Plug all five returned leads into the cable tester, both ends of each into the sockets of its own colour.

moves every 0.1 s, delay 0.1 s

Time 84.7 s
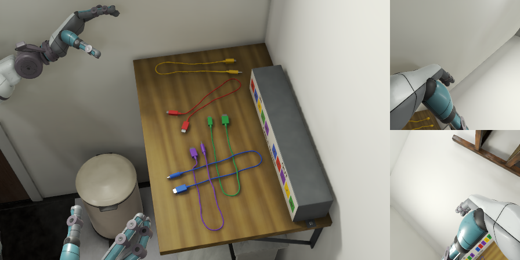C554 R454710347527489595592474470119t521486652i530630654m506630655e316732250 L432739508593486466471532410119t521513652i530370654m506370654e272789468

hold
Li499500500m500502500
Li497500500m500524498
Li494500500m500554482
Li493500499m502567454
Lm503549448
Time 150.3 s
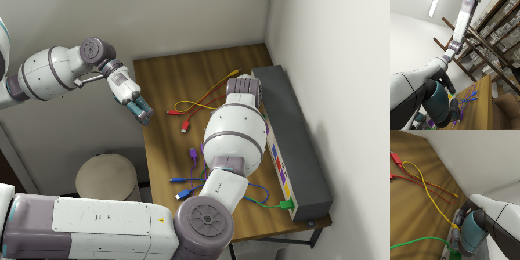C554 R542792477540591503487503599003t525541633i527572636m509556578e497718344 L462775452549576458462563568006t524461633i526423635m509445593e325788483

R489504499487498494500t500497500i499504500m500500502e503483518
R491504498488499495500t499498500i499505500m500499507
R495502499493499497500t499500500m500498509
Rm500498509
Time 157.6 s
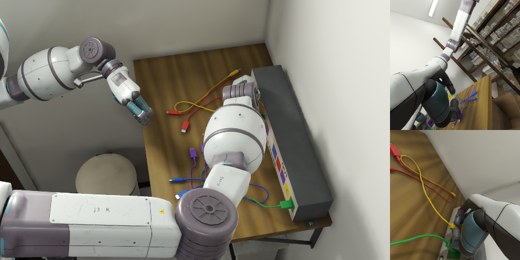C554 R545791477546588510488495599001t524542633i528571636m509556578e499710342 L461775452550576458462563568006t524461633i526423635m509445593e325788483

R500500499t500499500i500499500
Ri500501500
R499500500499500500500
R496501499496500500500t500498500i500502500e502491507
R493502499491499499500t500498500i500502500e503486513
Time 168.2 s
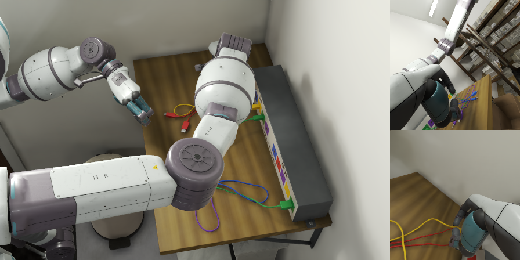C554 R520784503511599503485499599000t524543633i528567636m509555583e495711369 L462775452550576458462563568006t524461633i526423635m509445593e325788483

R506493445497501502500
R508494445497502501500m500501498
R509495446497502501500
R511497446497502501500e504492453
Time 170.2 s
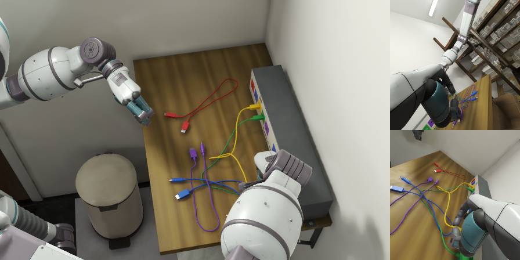C554 R545790403506599489496511599000t524543633i528567636m509556578e490706291 L462775452549576458462563568006t524461633i526423635m509445593e325788483

R505505498
R501502499
hold
hold
hold
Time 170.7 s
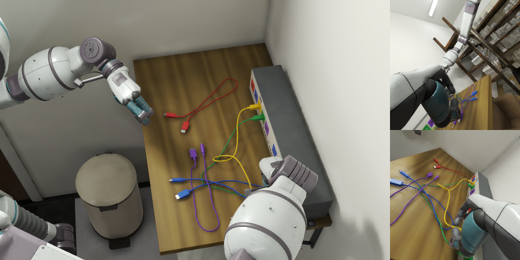C554 R548793402507599489496511599000t524543633i528567636m509556578e490708291 L462775452549576458462563568006t524461633i526423635m509445593e325788483

hold
R500501500
R500501499
hold
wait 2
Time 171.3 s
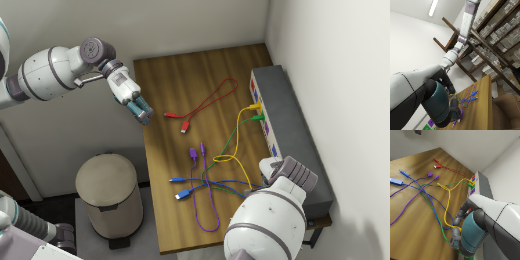C554 R548793402507599489496511599000t524543633i528567636m509556578e489708291 L462775452549576458462563568006t524461633i526423635m509445593e325788483

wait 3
R501501502499502501500
R502501504499503502500
R504501504
R504501502e503497504
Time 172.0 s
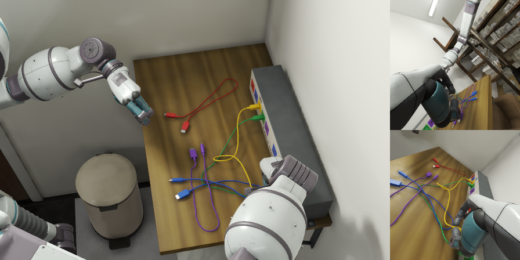C554 R548793402505599488498512599000t524543633i528567636m509556578e490708292 L462775452549576458462563568006t524461633i526423635m509445593e325788483

R504501501
R504500500
R504499500
R503501499
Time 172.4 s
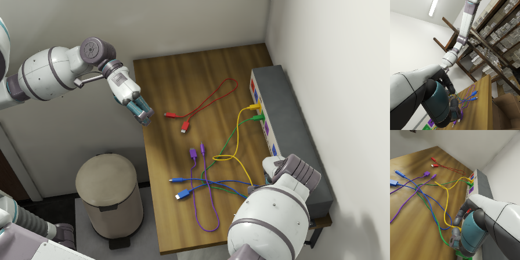C554 R550794403504599488498512599000t524543633i528567636m509556578e491707294 L462775452549576458462563568006t524461633i526423635m509445593e325788483

R502500500
R502498501
R501498502
R501500502
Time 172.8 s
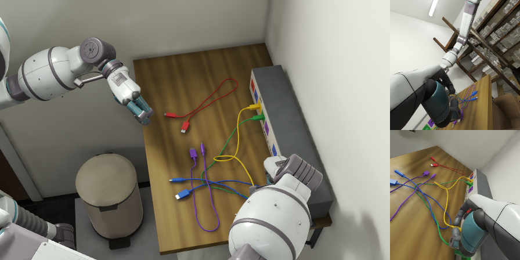C554 R550793403505599488498512599000t525543633i528567636m509556578e491707294 L462775452549576458462563568006t524461633i526423635m509445593e325788483

hold
R501500500
R501500499
hold
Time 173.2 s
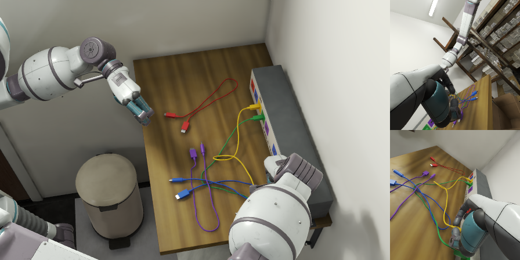C554 R551794403505599488498512599000t525543633i528567636m509556578e491708295 L462775452549576458462563568006t524461633i526423635m509445593e325788483

hold
hold
hold
hold
R502500499500498493500
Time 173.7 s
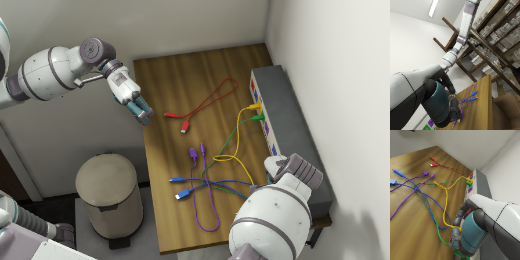C554 R551794403505599488498512599000t525543633i528567636m509556578e491708294 L462775452549576458462563568006t524461633i526423635m509445593e325788483

R503500499501495487500t502509496i501492496
R503499499501493483500
R503499500501493482500
R503500501501493481500e495495487
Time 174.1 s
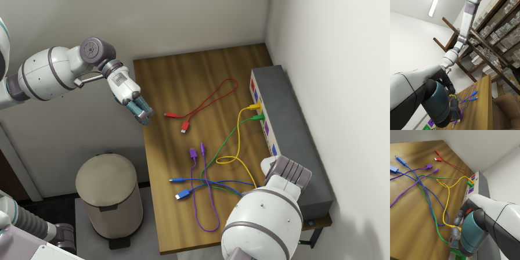C554 R553793403524597489493513599000t526543633i528567636m509556578e490707291 L462775452549576458462563568006t524461633i526423635m509445593e325788483

R503501501502493483500
R502500501501495489500
hold
hold
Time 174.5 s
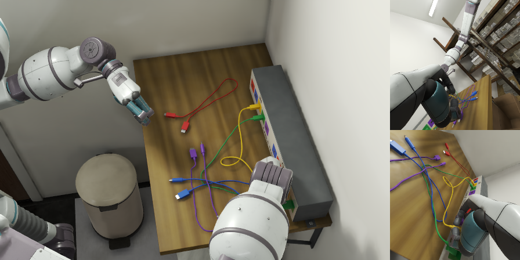C554 R554793403544590493488514598000t526543633i528567636m509556578e488706287 L462775452549576458462563568006t524461633i526423635m509445593e325788483

R501500500
hold
hold
R495497500
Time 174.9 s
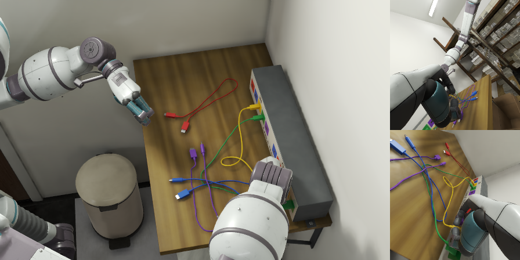C554 R554793403544590493488514598000t526543633i528567636m509556578e488706287 L462775452549576458462563568006t524461633i526423635m509445593e325788483

R488494502
R481491507
R477491512501501501500
R477493520502503505500e504499507
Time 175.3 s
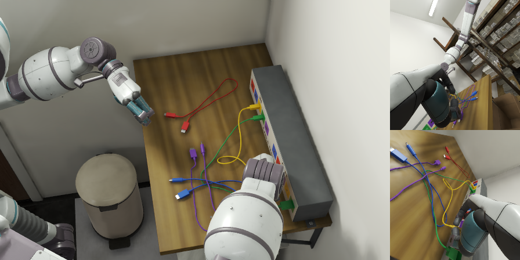C554 R549790405543590493488513598000t526543633i528567636m509556578e487705285 L462775452549576458462563568006t524461633i526423635m509445593e325788483

R479497526503506509500e506501515
R482500531504508512500
R486503531505509513500
R488511530506509513500
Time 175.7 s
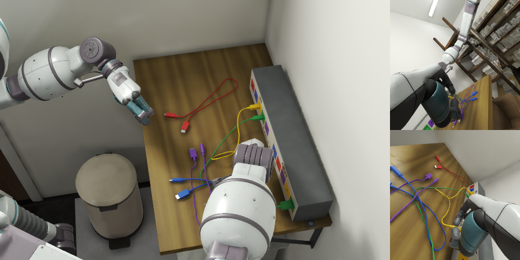C554 R540789416531595494496507600000t526543633i528567636m509556578e489706290 L462775452550576458462563568006t524461633i526423635m509445593e325787483

R490515528506509512500
R492520522506509511500
R495521516506507509500t500508496
R497521509504505506500e499514507
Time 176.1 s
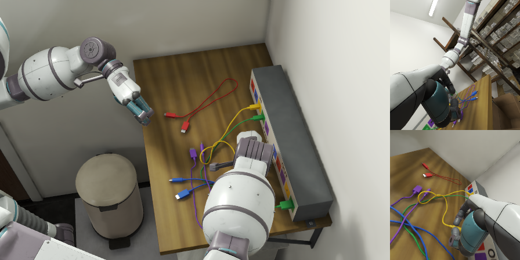C554 R536797428512599501510498600000t526543633i528567636m509556578e490716299 L462775452549576458462563568006t524461633i526423635m509445593e325787483

R498518506503503503500
R499513504
R499510502
hold
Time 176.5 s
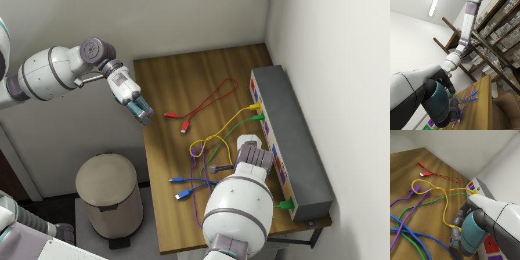C554 R535803430510599503512496599000t525543633i528567636m509556578e490719301 L462775452549576458462563568006t524461633i526423635m509445593e325788483

R500503500
hold
hold
hold
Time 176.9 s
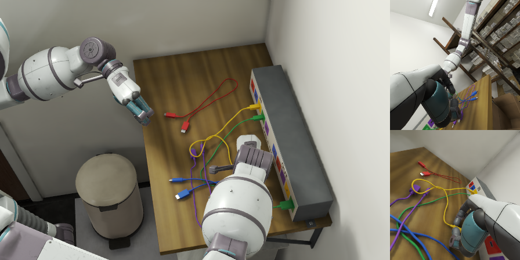C554 R535804430510599503513496599000t524543632i528567636m509556578e490720301 L462775452549576458462563568006t524461633i526423635m509445593e325788483

hold
Rt500504499i500496498
R500503499t501500500i500499500
Rt500499500i500501500
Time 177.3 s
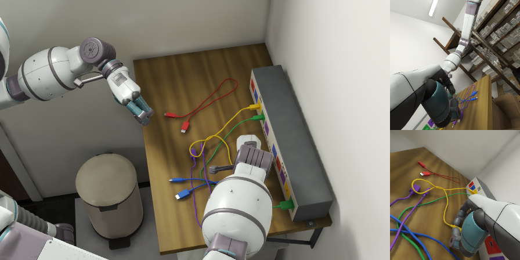C554 R535804430510599503513496599000t524543632i528568636m509556578e490720301 L462775452549576458462563568006t524461633i526423635m509445593e325788483

hold
Rt500499500i500501500
Rt500498500i500502500
Rt501494500i500506500m500500501
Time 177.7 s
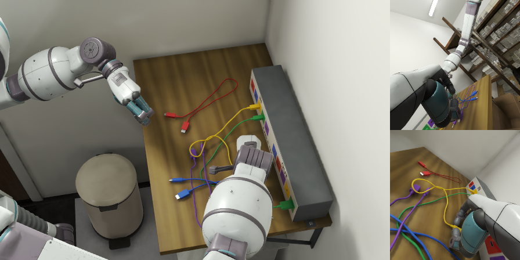C554 R535804430510599503513496599000t524541632i528568636m509556578e490720301 L462775452549576458462563568006t524461633i526423635m509445593e325788483

Rt501492502i499512500m500499506
Rt500494500i498513500m500498509
Rt500498501i498511501m500498509
Rt499501500i498503500m499500509
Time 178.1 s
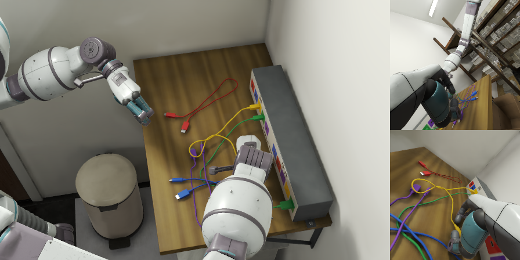C554 R535804430510599503512496599012t524535633i527580635m509554585e490720301 L462775452549576458462563568006t524461633i526423635m509445593e325788483

Rt500500501i499501500
R501502500t500502499i500496499m500501502
Rt500505498i501492498m500500496
Rt501507497i502491497
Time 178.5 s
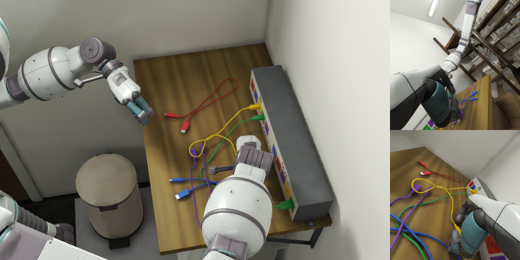C554 R535804430510599503512496599011t524536632i526580634m508554592e490720301 L462775452549576458462563568006t524461633i526423635m509445593e325788483

Rt501507498m500500496
Rt501505499i501496499m500500496
Ri500497500m500500496
Rt499500501i499500501m500500496
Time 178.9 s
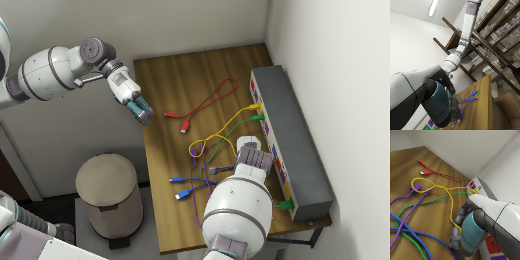C554 R535805430510599503512496599000t525543630i528572632m508554586e490720301 L462775452549576458462563568006t524461633i526423635m509445593e325788483

Rt499497502i499504502m500500496
Rm500501498
R500499499500501500500m500501500
R501496499500503500500t500497501i500503501m500500505
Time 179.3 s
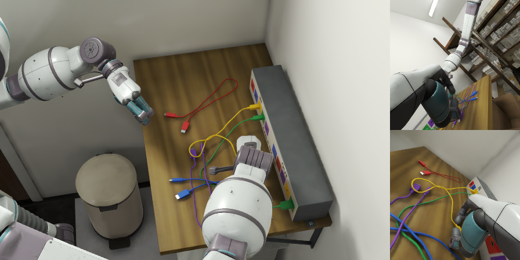C554 R535804430510599503513496599002t524542632i527575634m508555582e490720301 L462775452549576458462563568006t524461633i526423635m509445593e325788483

R503495499500508500500t500496501i499504501m500500508
R506496499500514501500t500496501i499504501m500500508
R506500499500516501500m500500507
R506501499500513500500m500500503e498504499
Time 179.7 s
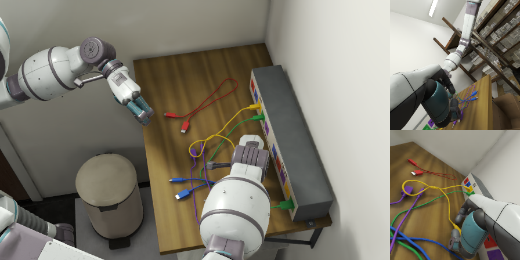C554 R537803429509600501529496596009t524537633i526579635m508554591e489721300 L462775452549576458462563568006t524461633i526423635m509445593e325788483

R505502499500509499500m500500502
R503503500
R500505500
hold
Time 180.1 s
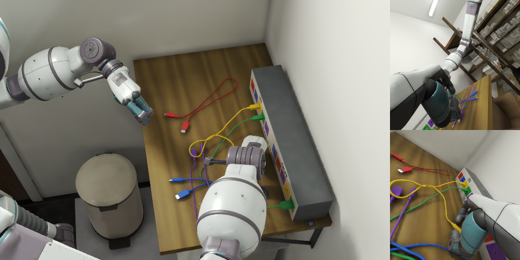C554 R538804429510600501537496593010t524537633i526580635m508554593e489722300 L462775452549576458462563568006t524461633i526423635m509445593e325788483

hold
hold
R501502500t500502500i500499500
R501503500t500505500i501495500
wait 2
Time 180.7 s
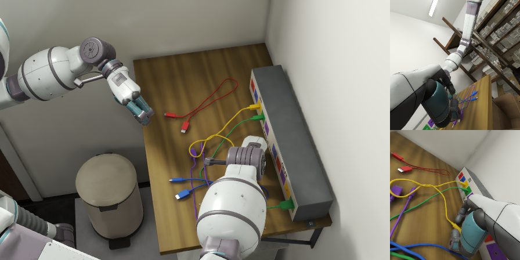C554 R539804429510599501537496593006t524540633i527577635m508554593e489722300 L462775452549576458462563568006t524461633i526423635m509445593e325788483

Ri500496501
Rt500502501i500496501
Ri500496501
Rt500503500i500496500
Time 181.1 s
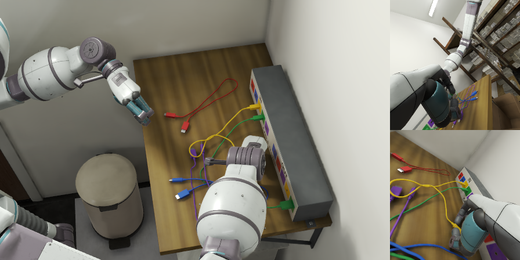C554 R539804429510599501537496593001t524542633i527573635m508554593e489722300 L462775452549576458462563568006t524461633i526423635m509445593e325788483

Rt500500499i500499500
R500502499t501503498i501497498m500500497
R500494498t501506497i501495497m500499496
R499484496498500498500t501507497i501494497
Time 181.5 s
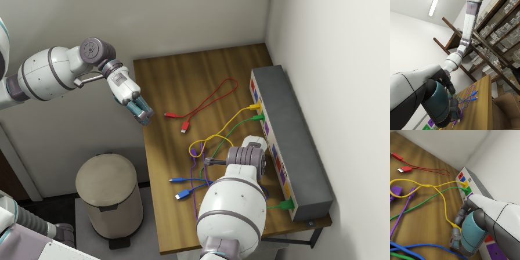C554 R539804429510600501537496593000t524543633i527571634m509555591e489722300 L462776452549576458462563568006t524461633i526423635m509445593e325788483

R500473492496500495500t501507497i501494497m500500496
R500470488494500493500m500500496
R504469479493500491500i501493498m500500496e502477485
R507474469491500489500m500500496e500476480
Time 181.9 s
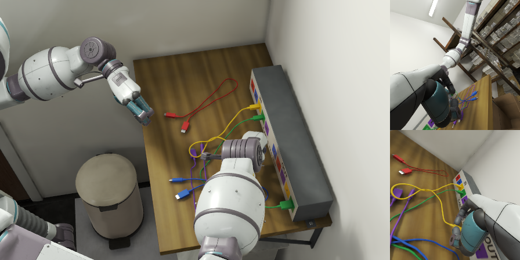C554 R539793425517598495537499593000t525545632i527570634m509554586e489718297 L462775452550576458462563568006t524461633i526423635m509445593e325788483

R512484462491500488500i501493497m500500496
R514495461491500489500
R514503466492500492500m500500496
R513506473494500494500
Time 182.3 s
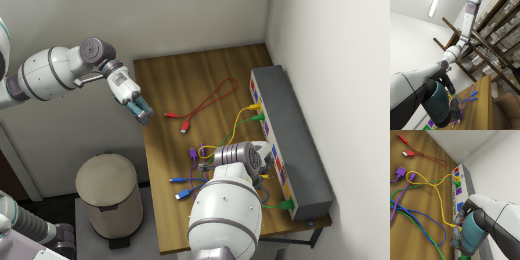C554 R544787409533593482537505593000t525545632i527570635m509554582e487711288 L462775452549576458462563568006t524461633i526423635m509445593e325788483

R510507481497500496500
R508506487m500502499
R504503493
R502501497
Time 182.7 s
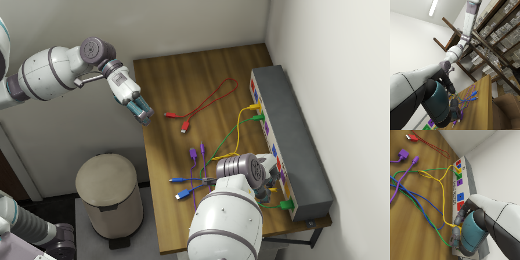C554 R548790401537590479537507593000t525545632i527570635m509555579e485711283 L462775452549576458462563568006t524461633i526423635m509445593e325788483

Re501496501
hold
hold
hold
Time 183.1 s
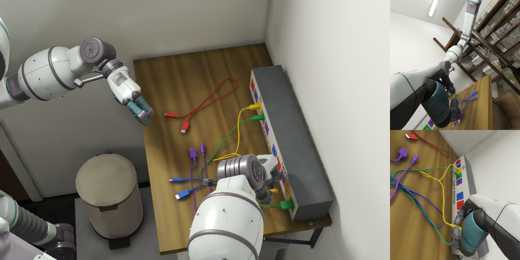C554 R548790401537590479537506593000t525545632i527570635m509556579e485709283 L462775452550576458462563568006t524461633i526423635m509445593e325788483

hold
hold
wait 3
R501502500500494506500
R502504500501488513500
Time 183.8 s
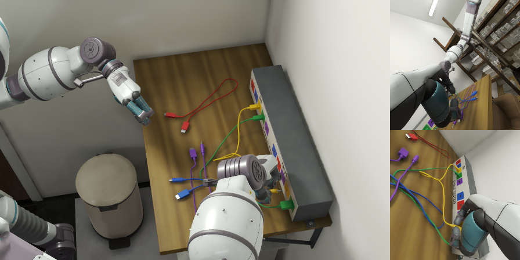C554 R548790401536591479536507593000t525545632i527570635m509556579e486709283 L462775452549576458462563568006t524461633i526423635m509445593e325788483

R505504500502485517500e504495505
R506504500501484519500e501515509
R505506501500483520500e503522518
R505505502499481522500e508516530
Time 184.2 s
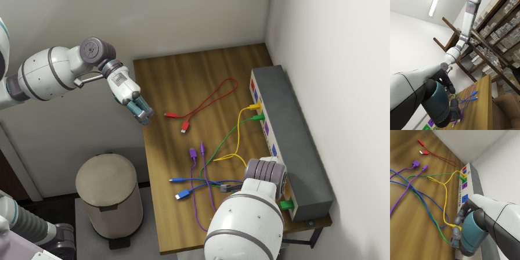C554 R549792401520597486517511598000t525545632i527570635m509556579e487709285 L462776452549576458462563568006t524461633i526423635m509445593e325788483

R504504502498483520500
R503503503497486516500
R501503502497491510500
hold
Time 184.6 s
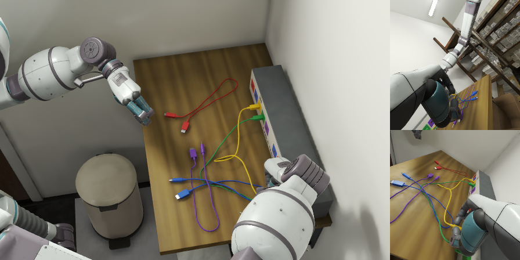C554 R550794402497599486490513599000t525545632i527570635m509556579e490714298 L462775452549576458462563568006t524461633i526423635m509445593e325787483

R500500499
hold
Rt500506498i501493495
hold
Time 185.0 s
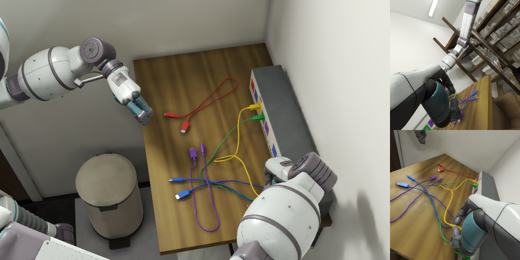C554 R549794402494599485486514598000t525545632i527570635m509556579e491715301 L462775452549576458462563568006t524461633i526423635m509445593e325788483

hold
hold
hold
hold
hold
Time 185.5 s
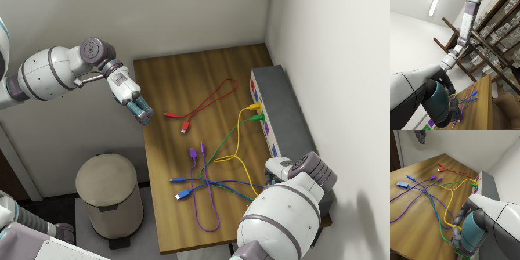C554 R549794402494599485486514598000t524545633i527570635m509556579e491715301 L462775452549576458462563568006t524461633i526423635m509445593e325788483

hold
R500500500499500500500
R501500501498500499500
R503500501
R504500501499500500500
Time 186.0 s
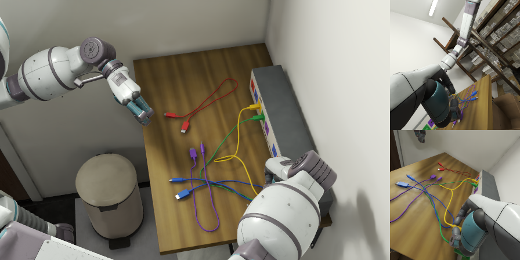C554 R550794402494598483486516598000t524544633i527570635m509556579e492714301 L462775452549576458462563568006t524461633i526423635m509445593e325788483

R504500501
R504500501
R504501500t500503499i501495497
R503502499t500504499
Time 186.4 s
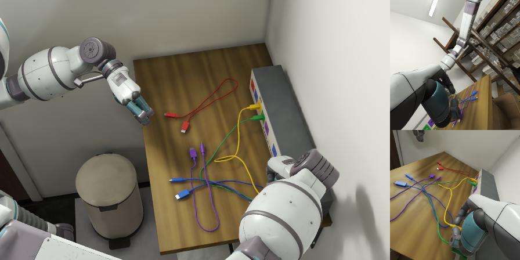C554 R551794402494598483486516598000t525545633i527570635m509556579e492714303 L462775452549576458462563568006t524461633i526423635m509445593e325788483

R503501499t500505498i501493496
R502500499t500506498
R502500501
R502501502
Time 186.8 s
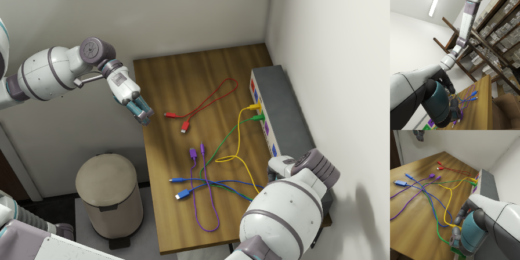C554 R552794402494598483486516598000t524545633i527570635m509556579e492714303 L462775452549576458462563568006t524461633i526423635m509445593e325788483

R502501501
R502501499
hold
hold
hold
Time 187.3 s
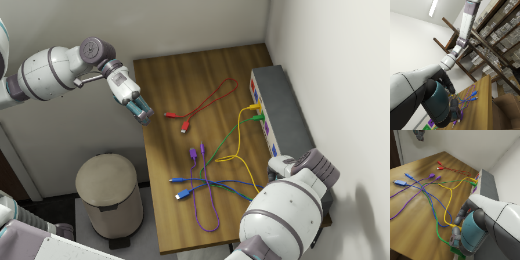C554 R552794402495598483486516598000t525545633i527570635m509556579e492714303 L461775452550576458462563568006t524461633i526423635m509445593e325788483

R503500500501500496500
R503499500502499491500
R504499499503499487500
R504499499503499485500e495494480
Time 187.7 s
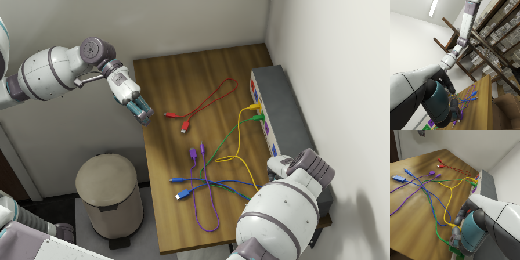C554 R553794402506599484486516598000t525545633i527570635m509556579e491714299 L462775452549576458462563568006t524461633i526423635m509445593e325788483

R504499500504498484500e494494479
R505498500505498482500
R504499500505498482500
R503499499505498483500
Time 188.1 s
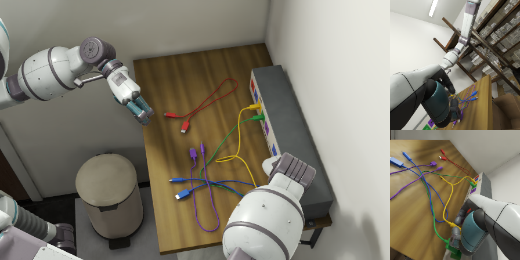C554 R555794403528595489487515598000t525545633i527570635m509556579e489712293 L462775452549576458462563568006t524461633i526423635m509445593e325788483

R502499500503499489500
hold
R502500500501500499500
hold
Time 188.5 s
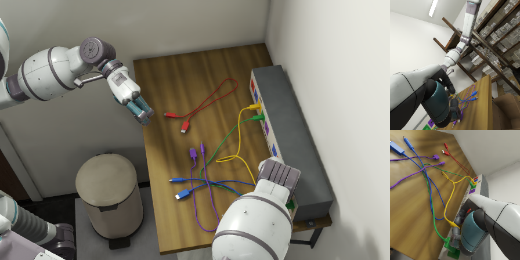C554 R556793403540591492488514598000t524545633i527571635m509556579e486713288 L462775452549576458462563568006t524461633i526423635m509445593e325788483

hold
R501500499t500504498i501493496
R500500499t500501500i500498499
Rt500499500i500501500
hold
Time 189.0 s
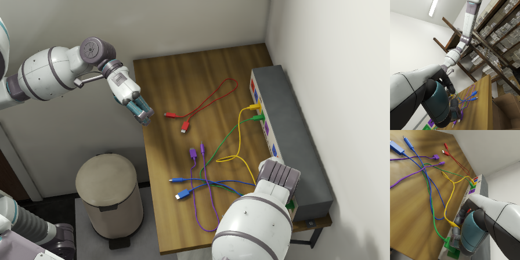C554 R556793403540591492487514598000t524544633i527571635m509556579e486713287 L462775452549576458462563568006t524461633i526423635m509445593e325788483

R496501499499500499500t500499500i500501500
R492501498498499497500t500498500i500501500
R489501498498498496500t500496500i499503500
R488501498498498496500t501496500
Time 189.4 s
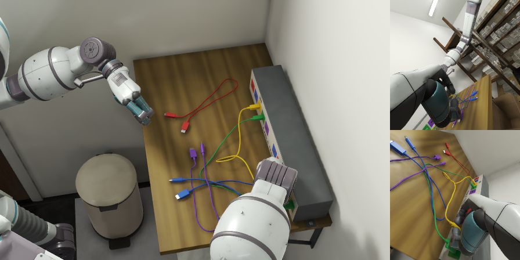C554 R555793402542590491487516598000t524543633i527573636m509556579e486713287 L462775452549576458462563568006t524461633i526423635m509445593e325788483

R489501498498499497500t501496500
R492501499498499498500t500499500i500501500m500499503e500496498
Rt500501500m500499507
Rm500498509
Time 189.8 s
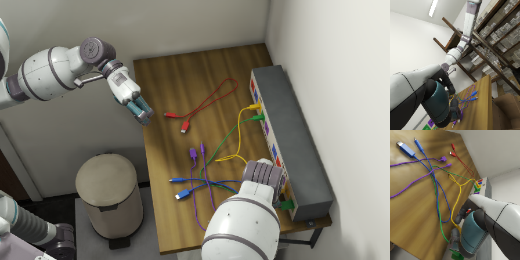C554 R550794402546588489486519597006t525539633i526575636m509556579e485712285 L462775452549576458462563568006t524461633i526423635m509445593e325788483

Rt500501500m500499509
Rm500500507
Rt499502500i500498500m500501505
R499502501t499505500i500495500
